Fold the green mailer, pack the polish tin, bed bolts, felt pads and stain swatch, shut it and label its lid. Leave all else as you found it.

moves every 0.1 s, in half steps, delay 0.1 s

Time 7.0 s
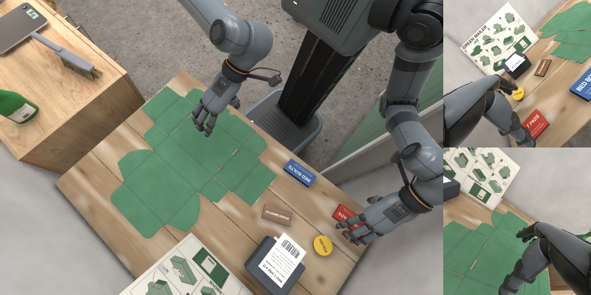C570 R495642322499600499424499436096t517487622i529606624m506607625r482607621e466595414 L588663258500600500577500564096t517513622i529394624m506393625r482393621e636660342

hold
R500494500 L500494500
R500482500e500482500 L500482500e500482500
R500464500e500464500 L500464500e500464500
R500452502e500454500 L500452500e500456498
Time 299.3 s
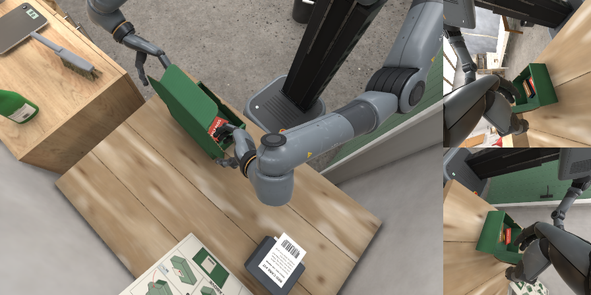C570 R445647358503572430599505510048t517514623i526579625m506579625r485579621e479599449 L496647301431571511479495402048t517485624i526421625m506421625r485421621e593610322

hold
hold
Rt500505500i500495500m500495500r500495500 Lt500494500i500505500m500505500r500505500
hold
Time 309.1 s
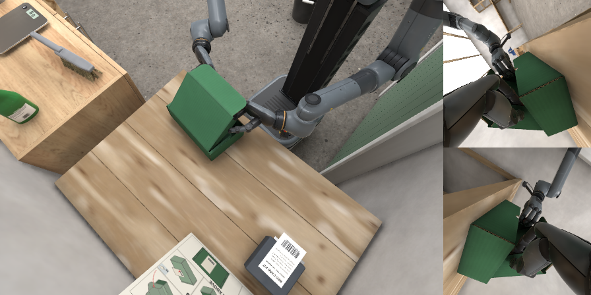C570 R472662361443513419580488441000t516533623i523547624m506549624r487550620e488612491 L502662326412512454547512413000t516465623i524451623m506450624r486440620e631646371

Rt504513496m500499499r500499500 L499502504t501493498i499507497m500501499
Lt500499500i500499500m500501500
L499502504t500501500m500499500r500499500
Lt500501500i500498500m500498500r500498500
Lt500502500i500498500m500497500r500497500
L506500503t500502500i500497500m500496500r500496500
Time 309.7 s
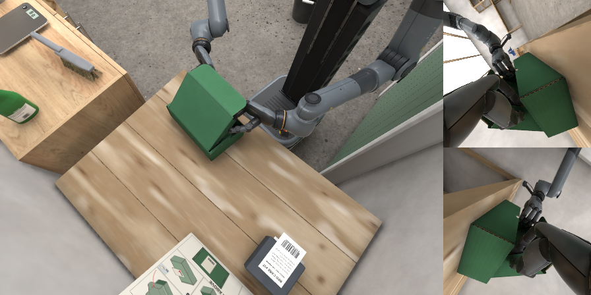C570 R472662361443513419580488441000t517533623i523547624m506549624r487550621e488612491 L502662327412513454547512413003t516468623i524449624m506449624r486439620e631646371

L538494514503500496500t501508500i501487501m500488500r499491501
L572490518507496491500t501515499i501486500m500483500r499486501
L581486497515490480500t502521499i502482501m500480501r499487501e568484522
L567480469525482469500t501513500i501484501m500486501r499488500e545488508
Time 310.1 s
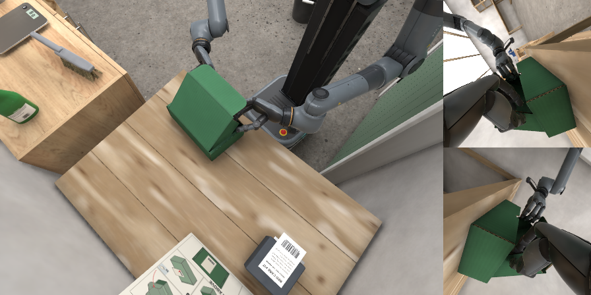C570 R472662361443513419580488441000t517533623i523547624m506549624r487551621e488612491 L510661329413517454548513413021t516476623i525439624m506438624r485430621e639645374

L540468463531474464500t500503500m500491500r499494500e508500511
L516454472534468462500t500495501m500496500r500498500e466514525
L501444482534466462500r500502500e443518514
L494440485535462465500t500497500r500503500e437514487
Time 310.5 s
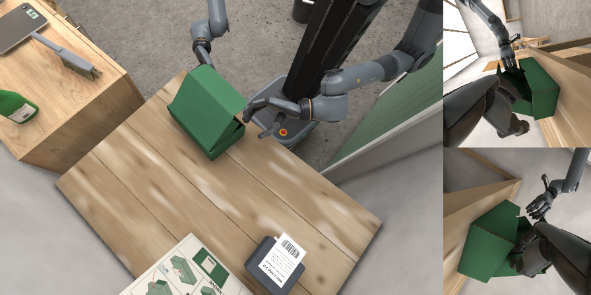C570 R472662361443513419580488441000t517533623i523547623m506549624r487551621e488612491 L521654323433551447568515428046t517486624i526424625m506423624r484420621e639645378

L490440486535460467500e435510458
L485442490535460469500e423506449
L476446499534458473500e417498442
L467450507534456477500e418490436
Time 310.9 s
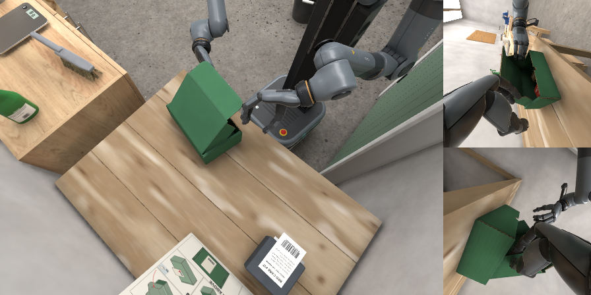C570 R472662360443513419580488442000t517533623i523547623m506549624r487551621e488612491 L521645320460576448586512450044t517484623i526423625m506424624r485423621e628647371

L457456516533454480500m500498500e415486441
Rm500499500r500498499 L452462521533450484500e416480450
L447466529532448486500e416474454
Ri499487494m500501501 L445468533530450488500m500497500e420466450
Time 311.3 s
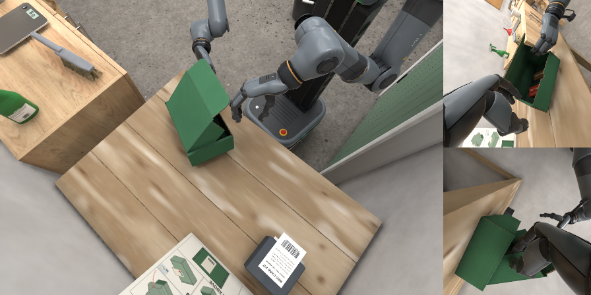C570 R472662360443513419580488441000t517532623i524549624m506549623r487549620e488612491 L514636324488591461599507485043t517484623i526423625m506424624r485423621e611644359

Rt503512497m500498499 L440476540527450492500e426462451
L432486549527448496500e429460458
R502504500500498500500 L427496558526448500500e434460470
R500504500 L426500566524450503500e434460478
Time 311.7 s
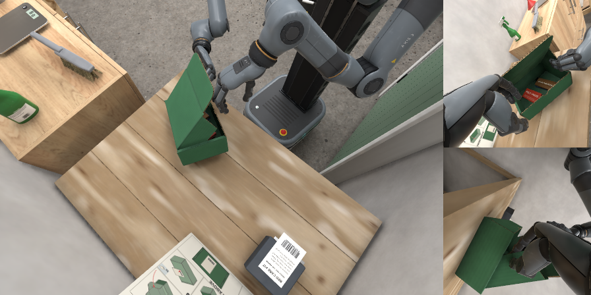C570 R472662361442513419580488441000t517532623i524550625m506548623r487548620e489612491 L501631335506598483596499529045t517484623i526423625m506422624r485423621e592634348

Ri499485493 L425504570522450503500e435460487
L428508568520454503500e435458491
L428520566516468504500e443456490
L430530565510480503500e451456489
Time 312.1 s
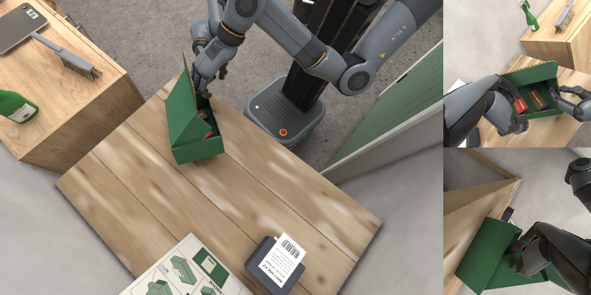C570 R471662361442512419580488441001t517531623i524551625m506547623r487548620e489612491 L488632348507600500582494558044t517484623i526423625m506423624r485423621e581627346

L444530551506492501500e461462490
Rt502517496i499483493m500497499 L461526535i500499499e473470494
R500500500t500514495i500497499m500497498r500501500 L481514518m500501500e488484496
Rt501516494i500497498 L495504505
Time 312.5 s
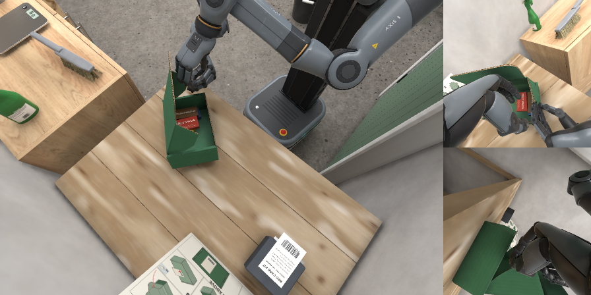C570 R472663361443513419580488441000t518535623i523544622m506547623r487548620e489612491 L476639360507600505576492565045t517484623i526423625m506421624r485423621e573619344

Rt502517494i500496497 L502500500
Lm500501500
hold
hold
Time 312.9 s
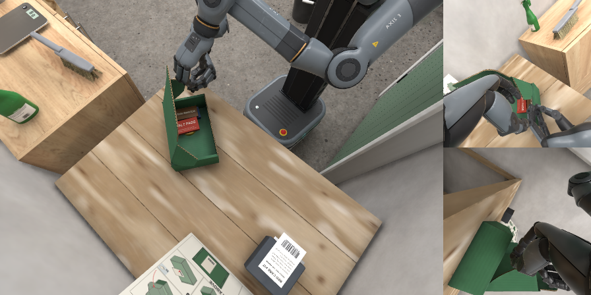C570 R472663361443513419580488442000t516536622i523545623m506547622r487549620e488612491 L475639361506600505576492564044t517484623i526423624m506422624r485423621e572619344

Rt503515495i500497498 L510492489
Rt502506498i500502500m500502501r500501501 L524482473498498502500
Rt501500500i500505501m500503502r500502501 L512490484
Ri500505501 L488508510e490490501
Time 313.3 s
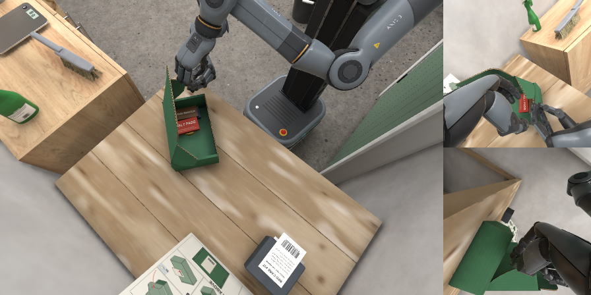C570 R472663361443513419580488442000t516536623i523545623m506547622r487550620e488611491 L477637358506600504576493565044t517484623i526423624m506423624r485423621e574619343

Ri500505501m500502501 L479512521e484486502
hold
Ri500504501 L498502502
hold
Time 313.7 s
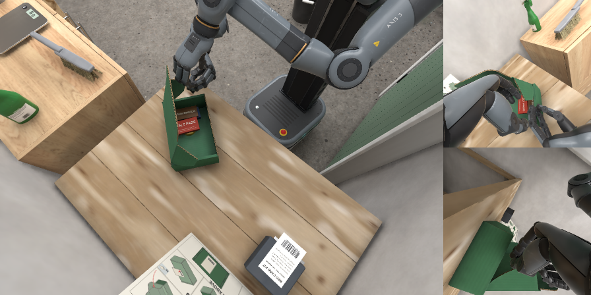C570 R472663361443513419580488442000t516534623i523546623m506550624r487551621e488612491 L475639360506600504576493565044t517484623i526423624m506423624r485423621e572617343

hold
hold
hold
Ri500503500 L500498502
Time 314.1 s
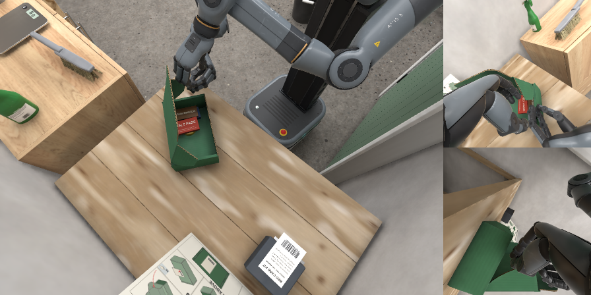C570 R472662361443513419580488442000t516534623i523547623m506550624r487551621e488611491 L475639360505600504576493565044t517484623i526423624m506423624r485423621e572617343

hold
hold
Rt501503500 L500500500
hold
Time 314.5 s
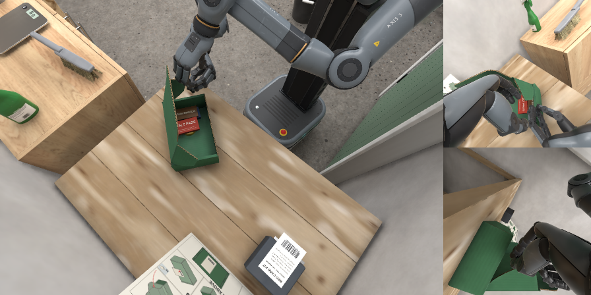C570 R472663361443513419580488442000t516534623i523546623m506550624r487551621e488612491 L475639360505600504576493565044t517484623i526423624m506423624r485423621e572617343

R501498504i501506502 L510500497t500496500i500503500m500504500r500504500
R502492516t501500500i500502500m500505501r500504500 L548496491500502502500t500495500i500504500m500505500r500505500
R502486527t501496500i501513502m500511501r499511500 L572498478497508506500m500505500
R504482531t501493500i501516502m500511500r499509500 L557508454495520509500t500496500i500504500m500504500r500504500
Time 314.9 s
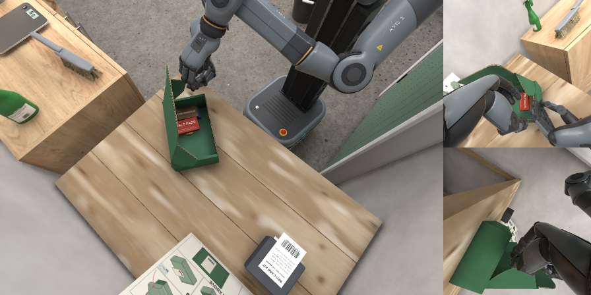C570 R472661364443513419580488442001t516534624i524549624m506554625r487555621e489610494 L483638358503600503578495563036t517480623i526427624m506427624r485427621e580621339

R504482531i501516501m500511500r499508500 L530518434492528513500t499500500i500500501m500501500
R501486533i501510499r499506500 L509522424492530515500t500491499i500504500m500502500
R499486532 L503526424492530515500t500498500i500502500m500501500r500501500
R501484533 L503534424492530513500t501493499i500504499m500503499e568490465
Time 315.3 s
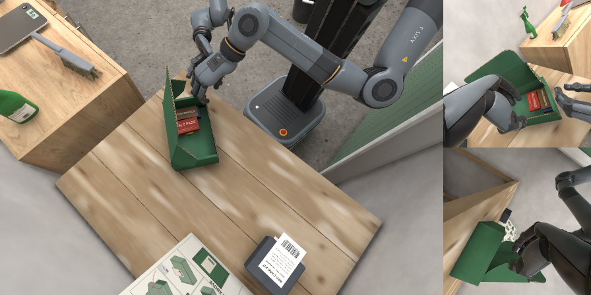C570 R472658370443513419580488442019t517529623i525564625m506565625r486564621e489606498 L486642344494600498588506547030t517475623i526429625m506429624r485429621e592622332

R502484527 L507544426492530511500t500503500i500500501m500501500
R502492514 L511562437497528508500i500500501
L511582449499524504500t500503501m500499501
L507594469500516502500
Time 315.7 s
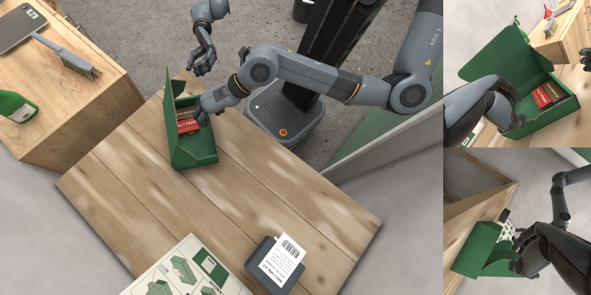C570 R473656375443513419580488442020t517528623i525565624m506565625r486565621e489602503 L488653330487599496595514527029t517476623i526430625m506431624r485430621e605621326

R500500500 L504594484500508500500i500500499
L503576496
L500550500
L500524500
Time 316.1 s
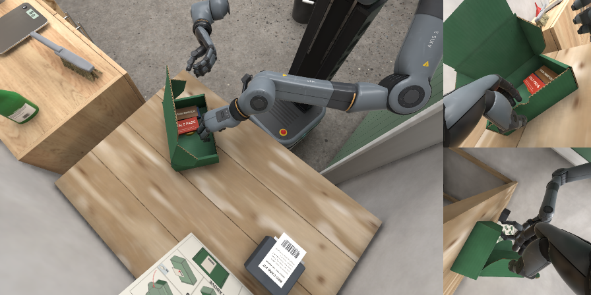C570 R473656375443513419580488442020t517528623i525565624m506565625r486565621e489602503 L488671327487599497597514521030t517476624i526430624m506430625r485430621e609624329

hold
hold
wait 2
R496498497502500498500
R491498495505500495500
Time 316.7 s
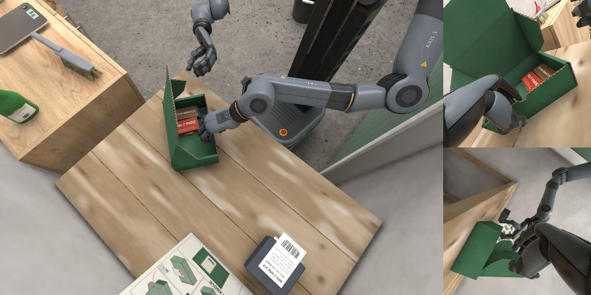C570 R473656375443513419580488442020t517528623i525565624m506565625r486565621e489602503 L488673327487599497597514521030t517476624i526430624m506430625r485430621e609625330

R483496493510502489500e500500502 L500500500
R475492492516504484500e507506507
R469488493521506479500e509506509
R464484499524510475500e509504509
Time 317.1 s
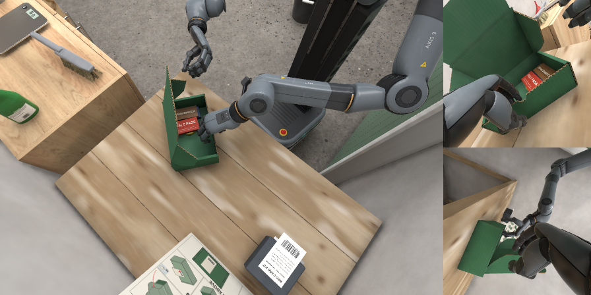C570 R468655373443526422578486439020t517528623i525565624m506565625r486565621e490602503 L488673327487599497597514521030t517476624i526430624m506430625r485430621e609625330

R458482508526512471500
R459474518529512470500e512506514
R460470529529514466500e512504514
R460466541531516466500e514506514
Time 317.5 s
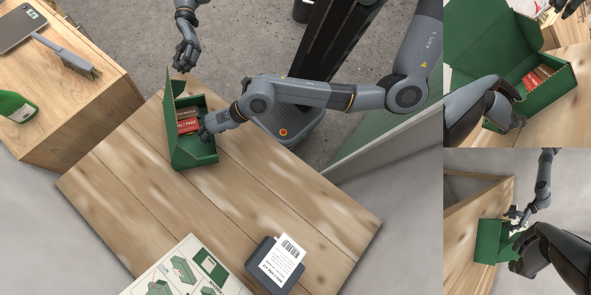C570 R460651376445553435568484429020t517528623i525565624m506565625r486565621e492603506 L488673327487599497597514521030t517476624i526430624m506430625r485430621e609625330

R467464550531516466500e516506516
R473462559529516468500e516504516
R479462562526516471500e516504516
R483466562526516475500e512502514
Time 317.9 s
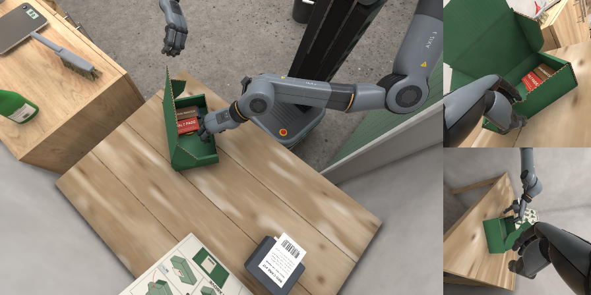C570 R453644388455577455555485418020t517528623i525565624m506565625r486565621e495604509 L488673327487599497597514521030t517476624i526430624m506430625r485430621e609625330

R488470557523514479500e510502512
R493474548519512482500e509500509
R497482536512510488500e507500507
R497490522507506493500e504502503
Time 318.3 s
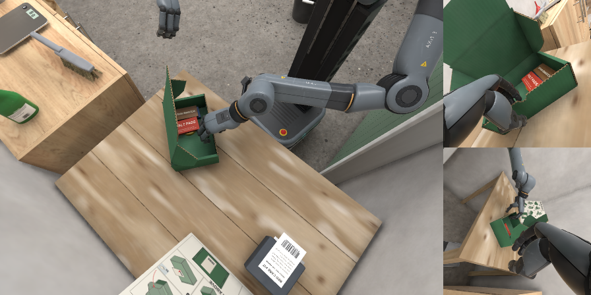C570 R451638401464589472544490411020t517528623i525565624m506565625r486565621e498604512 L488673327487599497597514521030t517476624i526430624m506430625r485430621e609625330

R499496508
R500498500
hold
hold
Lt500497500i500501501m500503500r500502500
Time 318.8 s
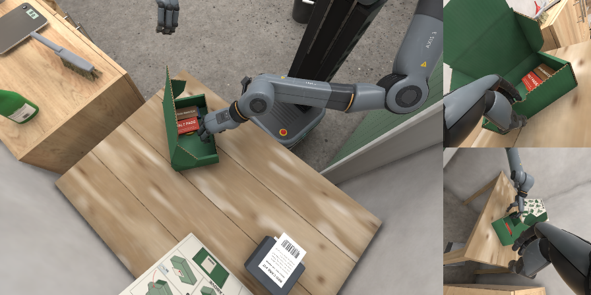C570 R451637403465590474542491410020t517528623i525565624m506565625r486565621e498604512 L488673327487599497597514521030t517476624i526430624m506430625r485430621e609625330

Lt500494500i500504501m500506500r500505500
Li500504500
Lt500495500i499507500m500506500r500505500
Lt500496500i499507500m500506500r500505500
Lt500496500m500506500r500505500
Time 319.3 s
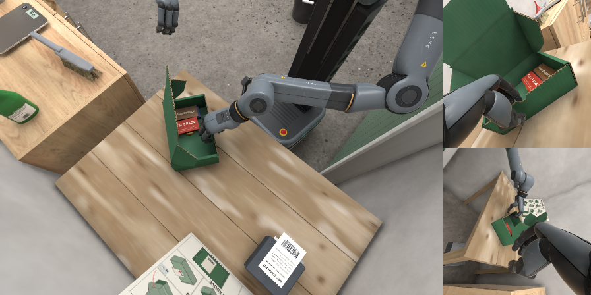C570 R451637403465590474542491410020t517528623i525565624m506565625r486565621e498604512 L488673327487599497597514521019t517471624i525434625m506436625r486435621e609625330

Lt500496500i499507500m500506500r500505500
Lt500495500i499507500m500506500r500505500
Lt500495500i499507500m500506500r500505500
Lt500495500i499506499m500501499r500505500
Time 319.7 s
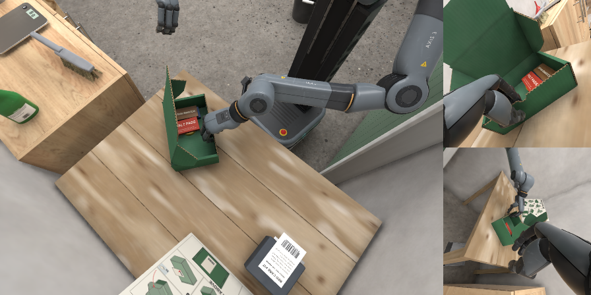C570 R451637403465590474542491410020t517528623i525565624m506565625r486565621e498604512 L488673327487599497597514521007t517466624i524442626m506443625r486441621e609625330

Lt500495500i500503499m500499499r500505500
Lt500499500i500504499m500502499r501506500
Lt501491496i499508497m500505498r501507499
Lt502481492i499514494m500508497r500504498
